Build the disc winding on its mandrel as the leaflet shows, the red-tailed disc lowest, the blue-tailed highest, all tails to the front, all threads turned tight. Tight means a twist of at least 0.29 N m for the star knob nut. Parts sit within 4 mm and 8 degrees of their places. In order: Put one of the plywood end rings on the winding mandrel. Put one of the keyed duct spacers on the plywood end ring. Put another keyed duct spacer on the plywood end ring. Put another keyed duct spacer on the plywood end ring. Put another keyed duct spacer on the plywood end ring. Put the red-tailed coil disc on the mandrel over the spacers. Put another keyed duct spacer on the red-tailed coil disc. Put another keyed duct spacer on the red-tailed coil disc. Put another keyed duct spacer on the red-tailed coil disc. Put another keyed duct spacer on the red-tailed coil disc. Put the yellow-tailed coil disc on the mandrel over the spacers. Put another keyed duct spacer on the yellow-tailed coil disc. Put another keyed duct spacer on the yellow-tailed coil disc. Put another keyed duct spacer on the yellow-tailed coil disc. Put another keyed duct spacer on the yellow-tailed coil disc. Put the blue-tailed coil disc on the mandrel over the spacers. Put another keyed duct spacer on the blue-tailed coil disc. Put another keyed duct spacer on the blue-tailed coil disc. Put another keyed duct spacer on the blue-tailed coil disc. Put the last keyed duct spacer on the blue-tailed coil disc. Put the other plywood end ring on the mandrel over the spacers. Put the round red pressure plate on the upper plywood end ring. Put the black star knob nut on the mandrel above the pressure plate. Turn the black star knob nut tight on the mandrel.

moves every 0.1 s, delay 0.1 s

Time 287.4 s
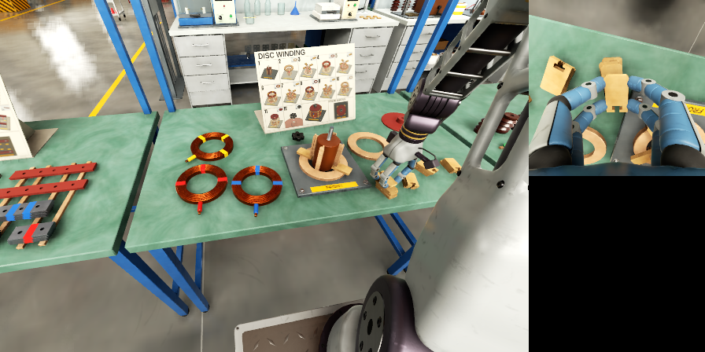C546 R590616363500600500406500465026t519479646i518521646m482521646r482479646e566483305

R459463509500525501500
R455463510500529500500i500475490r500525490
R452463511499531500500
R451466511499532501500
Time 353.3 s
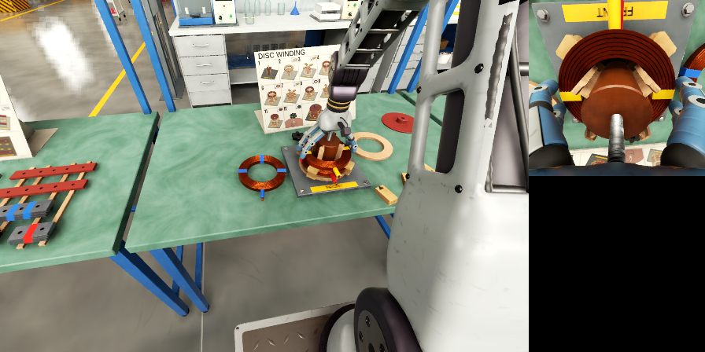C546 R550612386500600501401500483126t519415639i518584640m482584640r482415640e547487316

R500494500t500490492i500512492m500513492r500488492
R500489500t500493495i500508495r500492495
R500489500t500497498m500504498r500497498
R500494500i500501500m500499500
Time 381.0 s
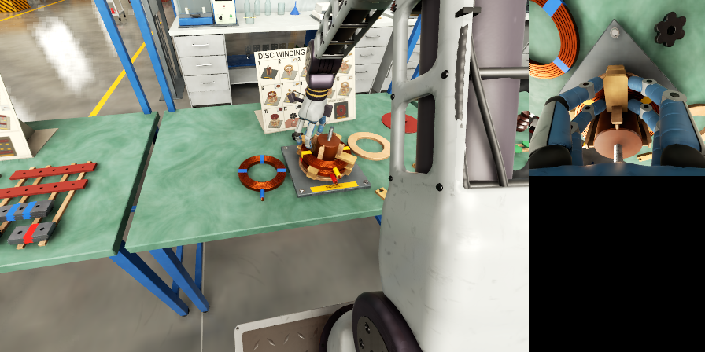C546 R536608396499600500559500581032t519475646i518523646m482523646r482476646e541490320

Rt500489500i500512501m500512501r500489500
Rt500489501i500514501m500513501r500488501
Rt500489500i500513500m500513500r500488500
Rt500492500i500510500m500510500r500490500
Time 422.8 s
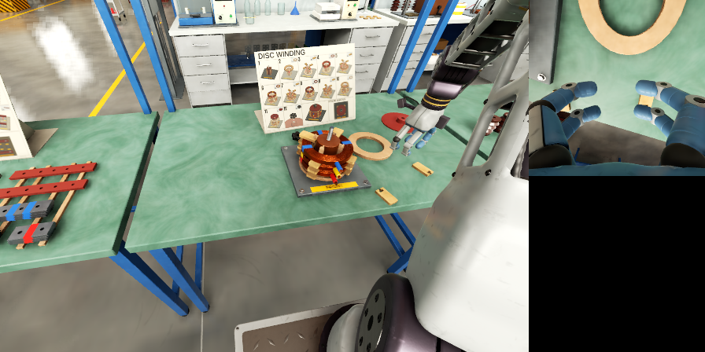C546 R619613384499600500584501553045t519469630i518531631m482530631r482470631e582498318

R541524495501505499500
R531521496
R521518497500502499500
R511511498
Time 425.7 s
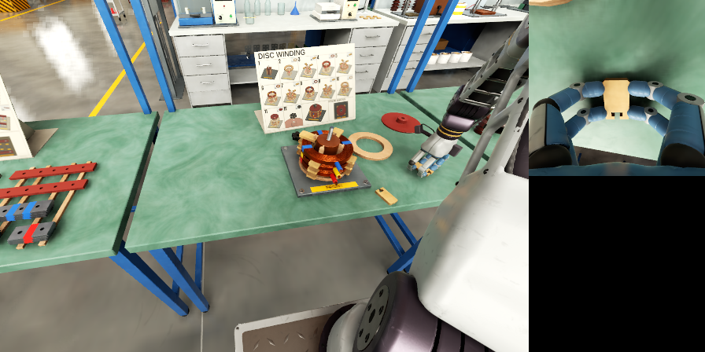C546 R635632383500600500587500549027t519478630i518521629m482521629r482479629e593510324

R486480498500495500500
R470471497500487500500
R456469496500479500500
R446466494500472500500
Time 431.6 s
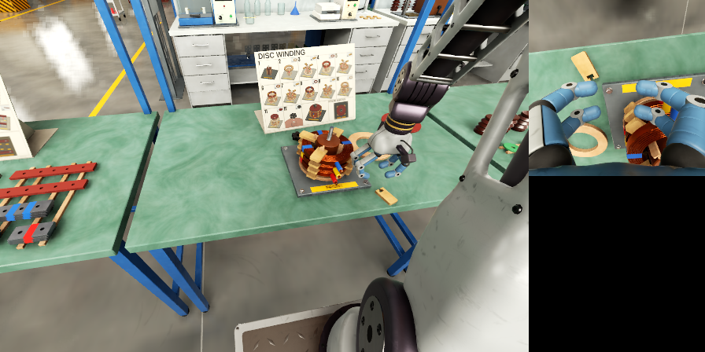C546 R581613356499600500402499479045t519470631i518531630m482531630r482470630e562480300

R528529495500481499500
R519523496500486499500
R510514498
hold
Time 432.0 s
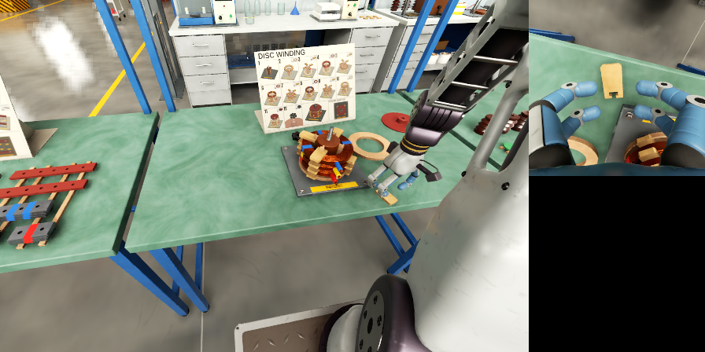C546 R592624354499600500411499455045t519470631i518531630m482531630r482470630e569484306

hold
R500499500500500500500
R500500500
hold
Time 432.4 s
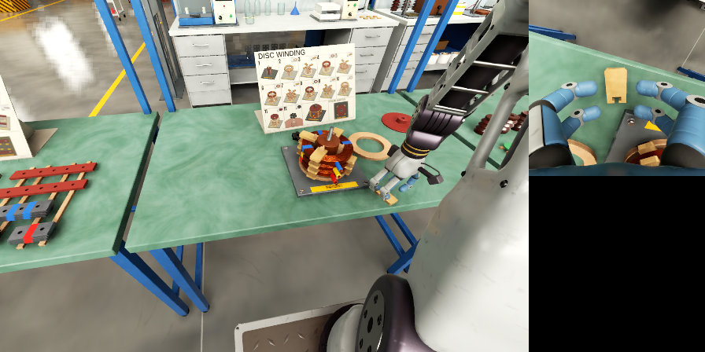C546 R592624354499600500411499455045t519470631i518531630m482531630r482470630e569485306

R500502500
R501509499500499500500
R502517497
R501519498
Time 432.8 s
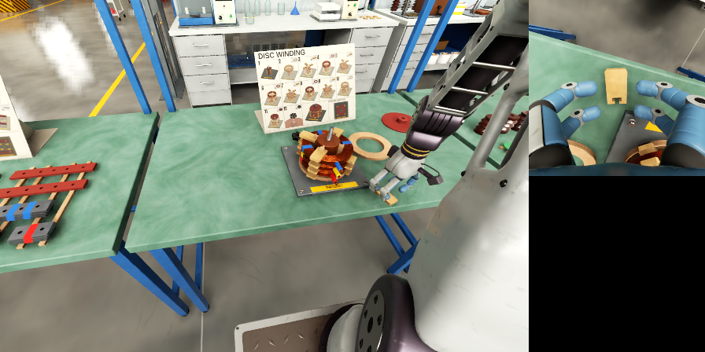C546 R593627354499600500411499454045t519470631i518531630m482531630r482470630e571486308

R500515499
R500508500
hold
hold
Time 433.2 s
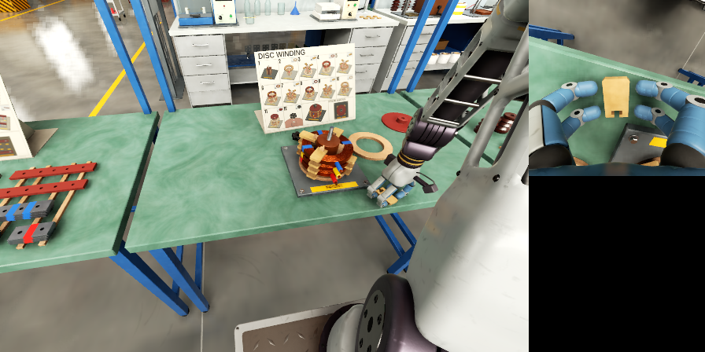C546 R593632353499600500411499454045t519470631i518531630m482531630r482470630e572488311

hold
R500501500
hold
R500501500
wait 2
Rt500505500i500497500m500497500r500503500
Rt500509500i500494500m500493500r500507500
Rt500511500i500490500m500490500r500510500
Rt500504500i500495500m500495500r500504500
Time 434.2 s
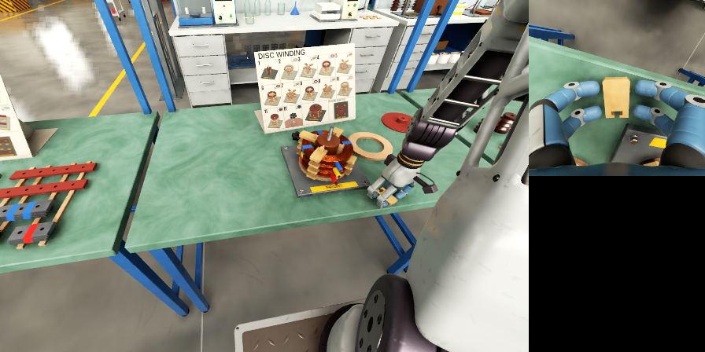C546 R593632353499600500411500454035t519476630i518527630m482527630r482474630e572488311

Rt500501499i500495498m500495498r500505498
Rt500504497i500489495m500490495r500510495
Rt500508496i500485493m500486493r500514493
Ri500487494m500488494
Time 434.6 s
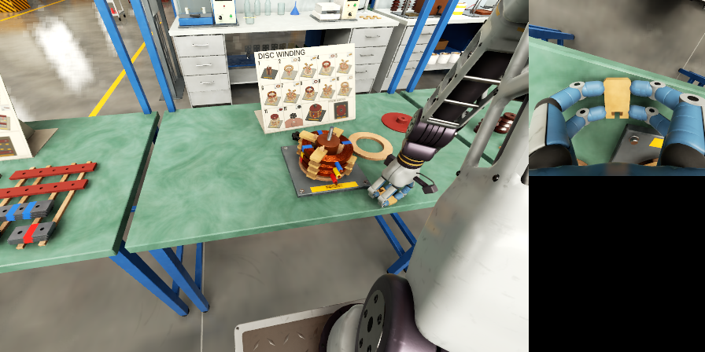C546 R593632353499600500411499454027t519479629i518522629m482522629r482478629e572488311

Ri500488495
Rm500489496r500512495
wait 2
R497491502500499499500
R493481505500498499500
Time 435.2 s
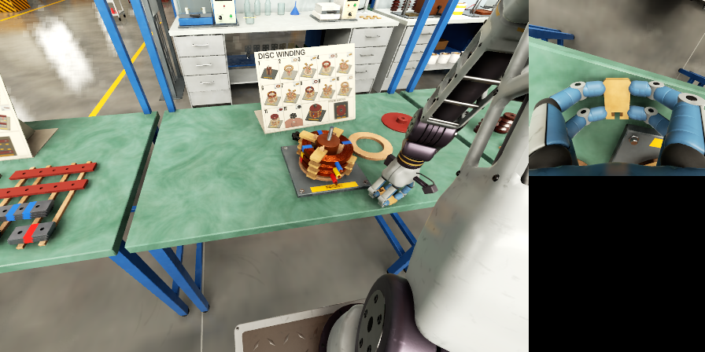C546 R593632353499600500411499454027t519479630i518522629m482521629r482479629e572488310

R485469512500494500500
R479464518500489500500
R472458523500485500500
R468457526500483500500
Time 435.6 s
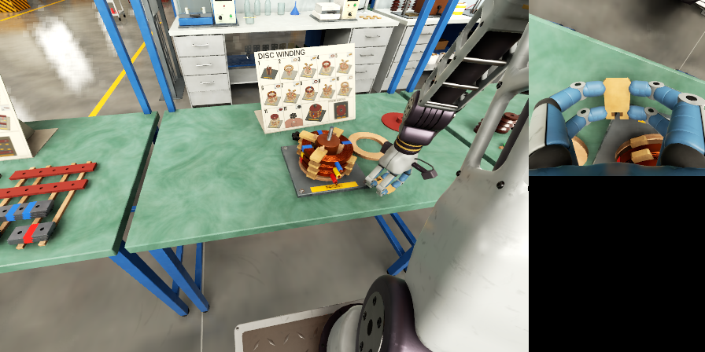C546 R586619359500600500417501444027t519479630i518522629m482521629r482479629e563482304

R466459527499482501500
R465463527499483501500
R467471527500485500500
R470480524500488500500
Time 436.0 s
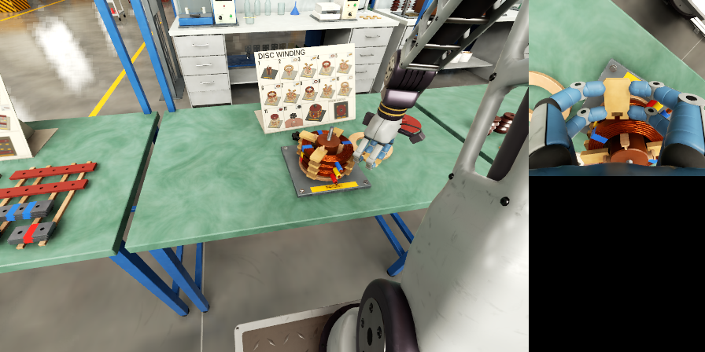C546 R572603370500600500433500426027t519479630i518522629m482521629r482479629e554479301

R477495518500491500500
R485506512500493501500
R492507506
hold
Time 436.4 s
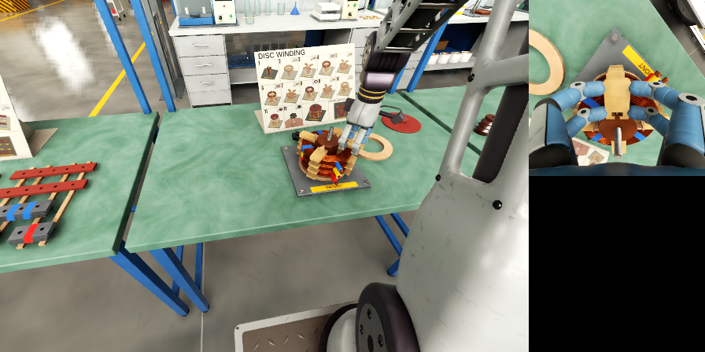C546 R563601376500600499443500418027t519479630i518522629m482521629r482479629e552480304

R500500500
hold
hold
hold
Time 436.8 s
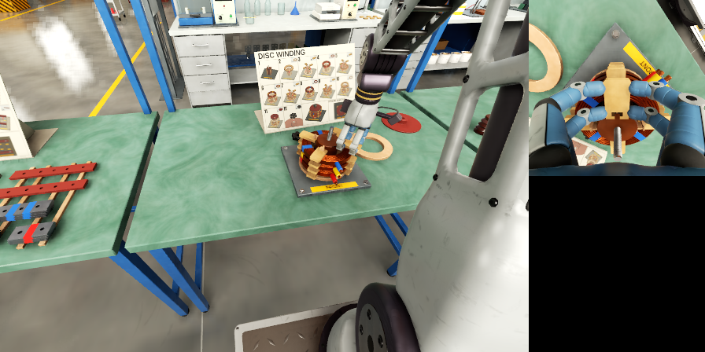C546 R563601377500600500443500418027t519479630i518522629m482521629r482479629e552480304

R500502500500499500500
R500503501500498500500
R500504501
R500504501
R500505500
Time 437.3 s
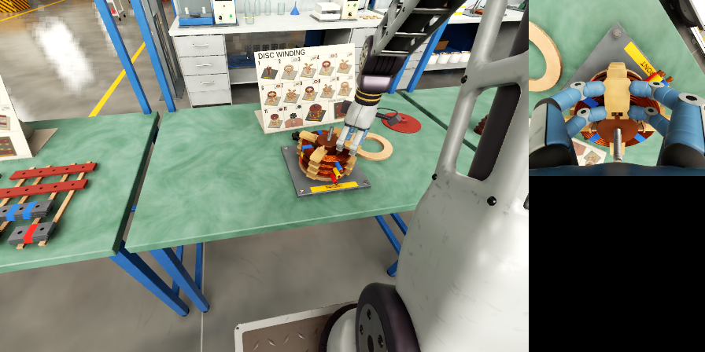C546 R563603377500600500444500417027t519479630i518522629m482521629r482479629e552481305

R500506500
R500509499
R500511500
R500508500
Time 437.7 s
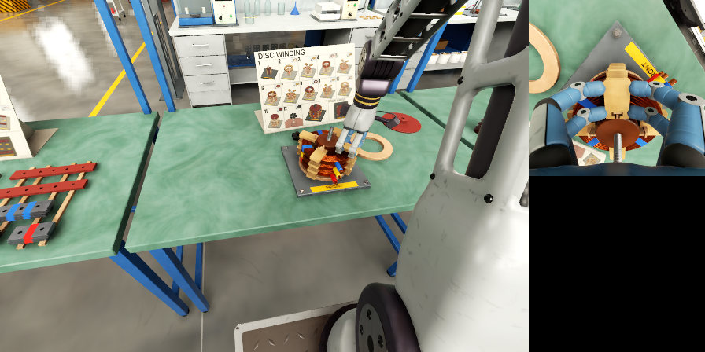C546 R563606377500600500444500417027t519479630i518522629m482521629r482479629e552482307

hold
hold
Rt499507495
Rt500505497i500491496m500492497r500509497
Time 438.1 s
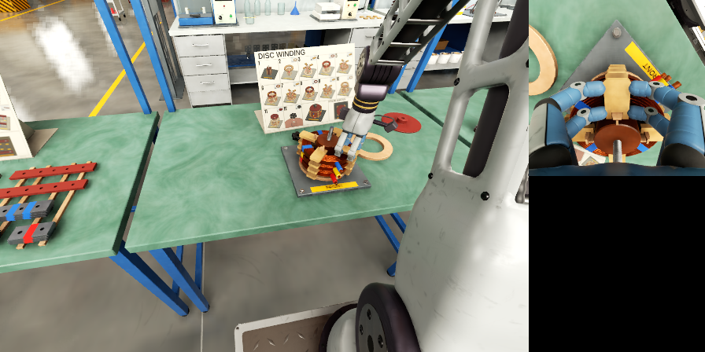C546 R563607377500600500444500417027t519479629i518522629m482521629r482479629e553482308

R500501500t500502499i500497499m500497499r500503499
Rt501500500i500500501m500499500r500499500
Rt500499500i500501500m500501500
R500499500t500499500
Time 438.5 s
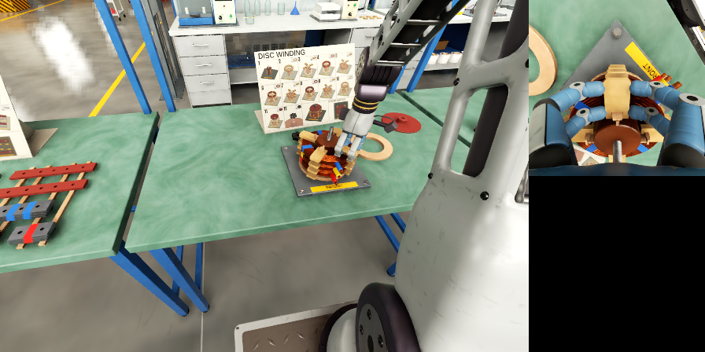C546 R563607377500600500444500417029t519478630i518523630m482522630r482477629e553482308

R500498500t500499500i500501499m500501499r500500499
Rt500497500i500503499m500503499r500497499
Rt500492501i500507500m500507500r500493500
Ri500507501m500508501r500492501
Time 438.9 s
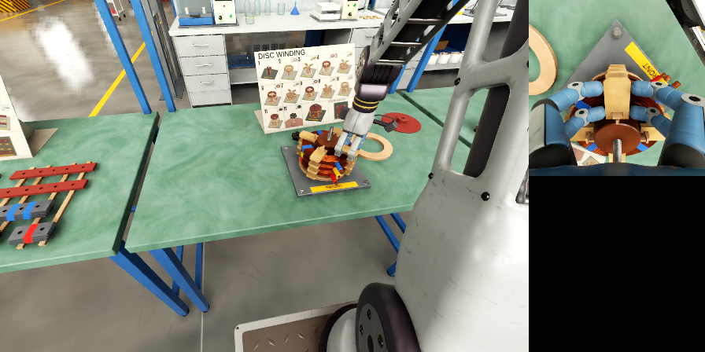C546 R563607377500600500444500417036t519474630i518526629m482526629r482474629e552482307

Rm500505502r500495502
Ri500502501
R500497500t500497502i500503503m500503503r500496503
R501485501t500493507i500506507m500506507r500493507
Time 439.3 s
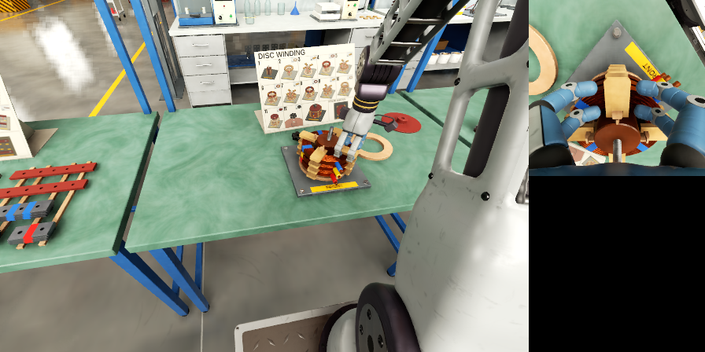C546 R563607377500600500444500417047t519469631i518532631m482531631r482469631e552482307

R503471503500502500500t500491511i500509512m500510512r500490512
R509458510500514500500t500491513i500511513m500510513r500491513
R516454517500528500500t500491509i500511509m500511509r500490509
R526464527500538500500t499490505i500510505m500510505r500490505
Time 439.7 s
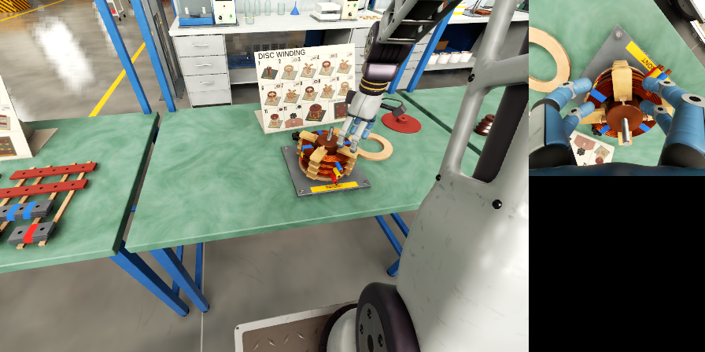C546 R567591381500600500429500429071t519457645i518545645m482544645r482456645e553479302

R533482535500542500500t499489502i500510502m500511502r500489502
R538504540500545500500t500488500i500511501m500511501r500489501
R538519540500547500500t500488500i500511500m500511500r500488500
R537530539500548499500t500488500i500511500m500511500r500488500
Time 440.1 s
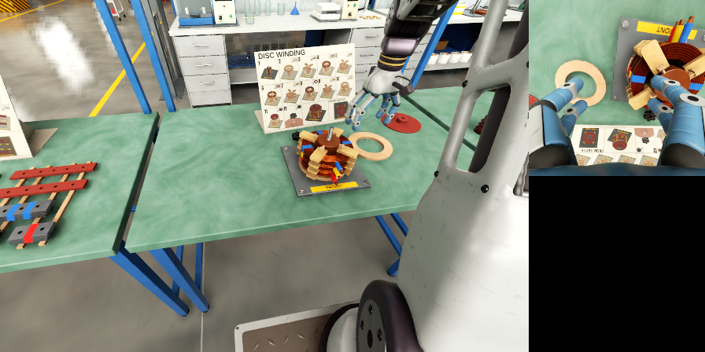C546 R581590396499600500401499484098t518443647i518557647m482557647r482443647e560487314

R536534537500547499500t500489500i500511500m500512500r500488500
R532539534501545499500t500491500i500512500m500512500r500489500
R530542531501543500500t500492500i500510499m500509499r500491499
R524540526501538500500t500494500i500506500r500495500
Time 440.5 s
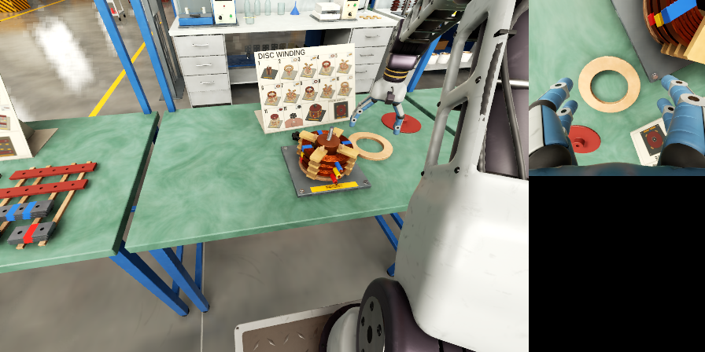C546 R595605410499600499412500547126t518430647i518572647m482572647r482428647e569503329

R521536522501531499500i500502500
R514529516501523499500m500501500
R510524511501516499500
R505513505501508500500
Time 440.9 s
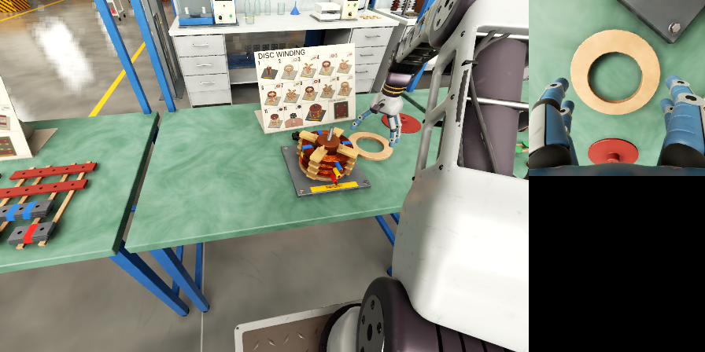C546 R601618417500600500434500575126t518426647i518574647m482574646r482426647e573514337

hold
R500499500500500500500
hold
hold
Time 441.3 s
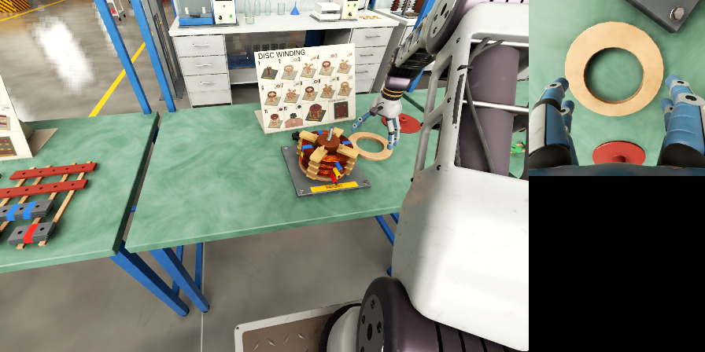C546 R602619418500600500436500577126t518426647i518574647m482574646r482426647e574515338

Rt500499500
Rt500495498i500505498m500505498r500495498
Rt500486492i500514493m500514493r500486493
Rt500478485i500523486m500523486r500477486
Rt500478483i500523484m500524484r500477484
Rt500486487i500517487r500483487
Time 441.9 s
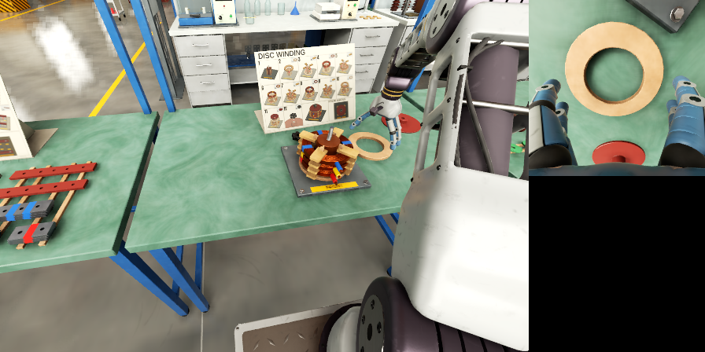C546 R602619418500600500436500577126t518409637i518590638m482590638r482410639e574515338

Ri500509493
hold
hold
R498513496
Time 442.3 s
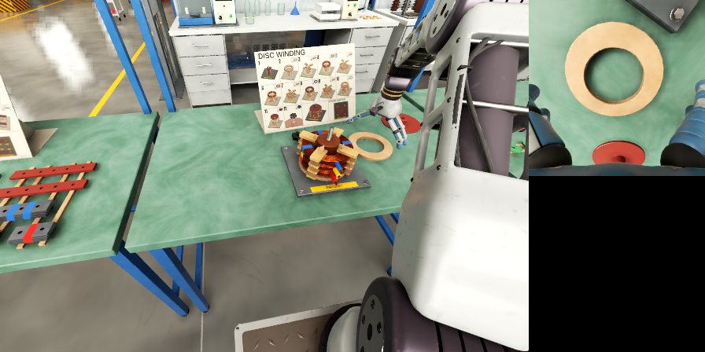C546 R602619418500600500436500577126t518400627i518603629m482602629r482398629e574515338

R496525493
R496529493
R498522496
R500513499
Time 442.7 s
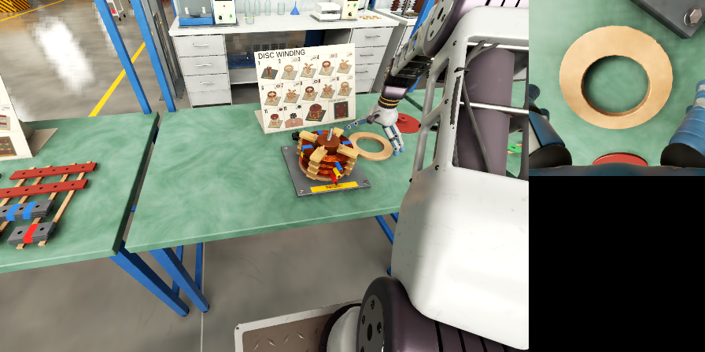C546 R601628415500600500436500577126t518400627i518603629m482602629r482398628e574517340

R500505500
hold
hold
Rt500503502i500498501m500498501r500502501
Rt500506506i500494504m500494504r500506504
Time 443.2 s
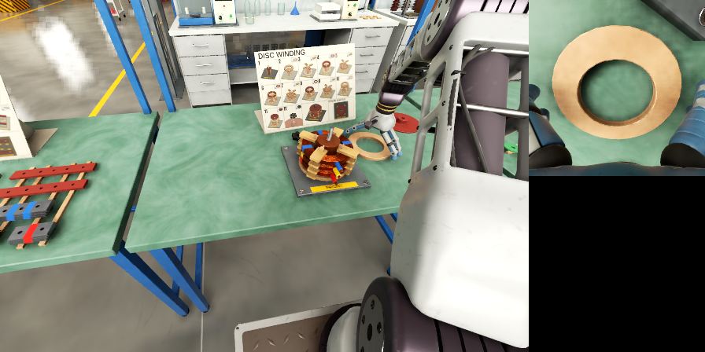C546 R600630415500600500436500577126t518400628i518602629m482602629r482398629e574518340

Rt500509508i500490505m500490505r500510505
Rt500511509i500489507m500489507r500511507
Rt500511509i500488508m500489508r500511508
Rt500511508i500489508m500489508r500511508
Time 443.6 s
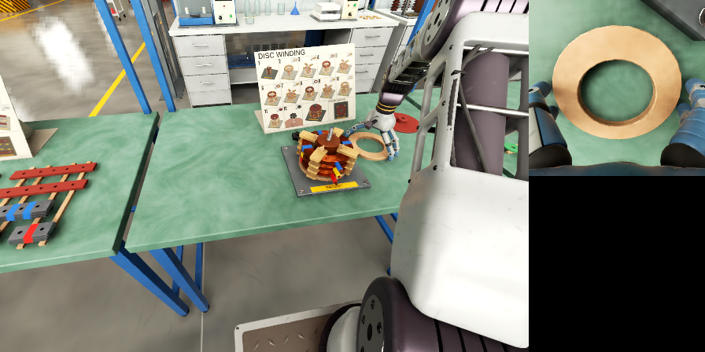C546 R600630415500600500436500577126t518412638i518590636m482590636r482410636e574518340

Ri500488508m500488508r500512508
Rt500506502i500491504m500489505r500509504
Rt500520507i500470510m500469510r500529510
Rt500534510i500449511m500448511r500551511
Rt500539510i500442510m500441510r500559510
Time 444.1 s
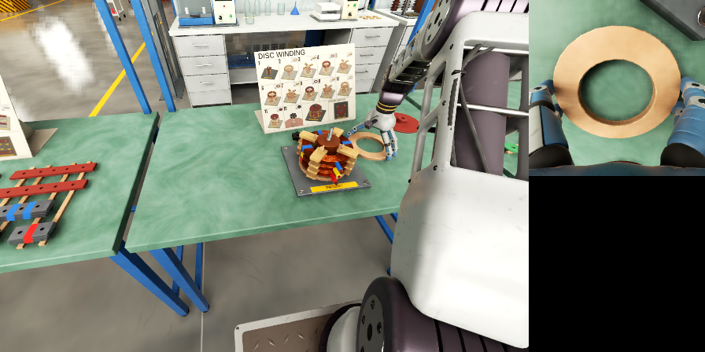C546 R601629415500600500436500577126t519416640i518585639m482585640r482415640e574518340

R500501500500500500500
hold
R500502500t499538509
hold
R500500500
R499493499500501500500
R496482498500503500500
R492466496500512500500
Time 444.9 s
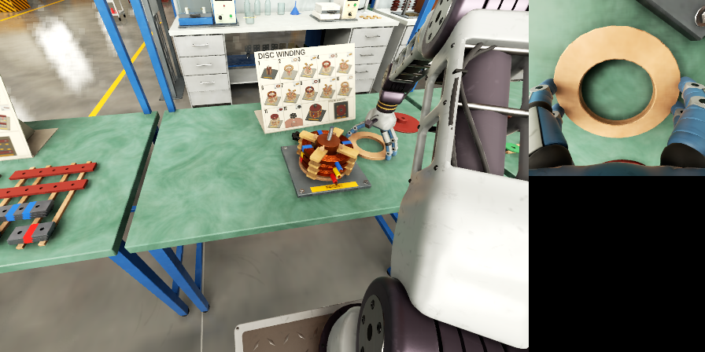C546 R600626415500600500437500578126t519416640i518585639m482585640r482415640e574516339

R487455493500522500500
R482447490500530500500
R478445488500535500500
R473447485500539500500
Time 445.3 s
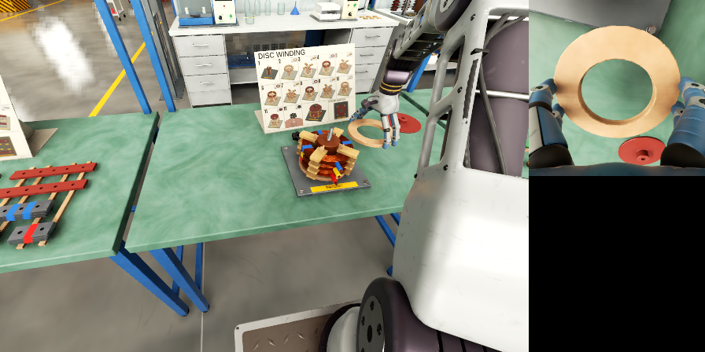C546 R593607411500600500472500596126t520416640i518585639m482585640r482415640e568503330

R468451481500541501500
R462456478500543501500
R458462476500543500500
R453472474499543500500
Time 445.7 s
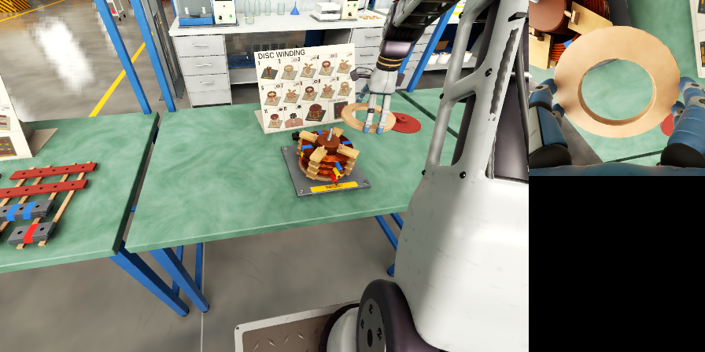C546 R578588402500600501531499595126t520417641i518585639m482585640r482415640e559490317

R451482472499542501500t498539509i501443509m501442509r501557509
R450496472500540501500
R452507473500538500500i501442509m501442509r501557509
R462521479499532500500i501442509m501442509r501557509
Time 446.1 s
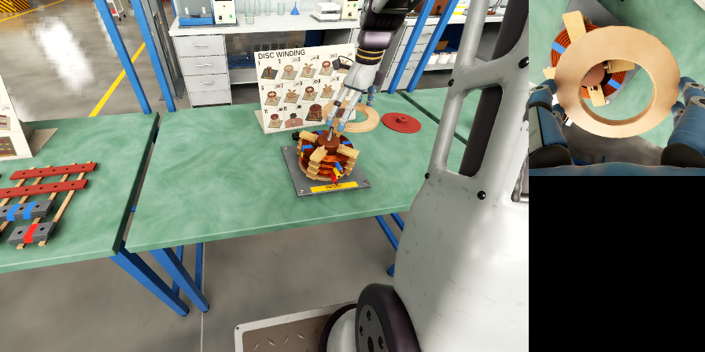C546 R558586391500600501578500563126t519417641i518585639m482585640r482416640e550482307

R474529485499526501500i501443509m501442509r501557509
R485530491500519501500i501443509m501442509r501557509
R491524494500514501500i501443509m501442509r501557509
R496514498500508500500i501443509m501442509r501556509
